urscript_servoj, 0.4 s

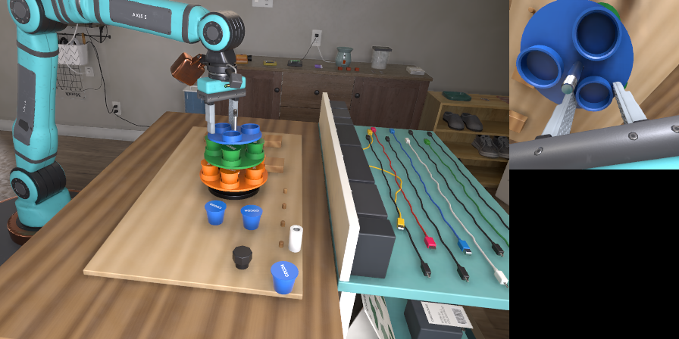R joints 22 13 83 0 84 -151, 738 -266 170, 0 0 -100, -77 -64 0, 53. Camera 820 -1137 492, 0 89 -45, 100 2 4
servoj([0.3753, 0.2204, 1.4562, 0.0011, 1.4629, -2.6356])
rq_move(132)

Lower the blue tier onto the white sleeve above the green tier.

servoj([0.3762, 0.2200, 1.4435, 0.0014, 1.4759, -2.6368])
